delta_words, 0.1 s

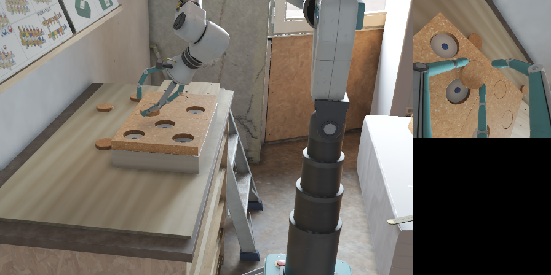R -166 540 1362, -62 73 29, 4 -34 94, 56, tips 0 -37 199, 24 14 198, -33 20 200. Base. Camera 690, 1 43 90, 100 -1 0

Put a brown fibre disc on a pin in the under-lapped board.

R right 41 down 13 away 7 cw 4 close 15t500505499i500500500m506492499 B500500500
